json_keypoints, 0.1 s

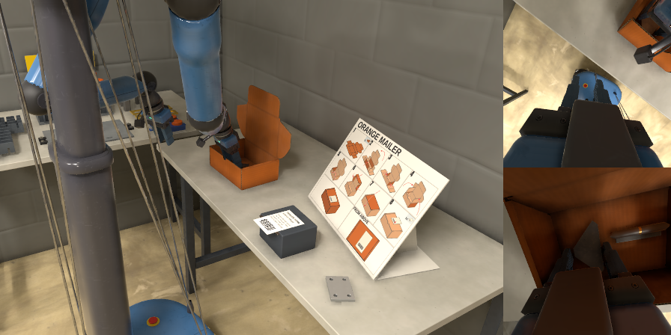R 455 153 26, 32 -3 -95, -10 -99 0, 59. L 236 248 136, 31 10 -95, 30 -95 0, 30. Base. Camera -408 -1016 725, 56 70 -44, 78 -62 3
{"right": {"points": [416.6, 157.1, 139.3, 459.3, 192.9, 25.8, 451.2, 113.9, 25.7]}, "left": {"points": [199.1, 236.6, 249.1, 244.0, 224.2, 135.7, 228.9, 271.9, 135.6]}, "base": [0.0, 0.0, 0.000]}

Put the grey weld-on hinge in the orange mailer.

{"right": {"points": [416.3, 156.3, 180.2, 459.0, 192.2, 66.7, 450.9, 113.2, 66.5]}, "left": {"points": [199.0, 236.6, 249.3, 243.9, 224.1, 136.0, 228.7, 271.8, 135.7]}, "base": [0.2, -0.1, 0.000]}
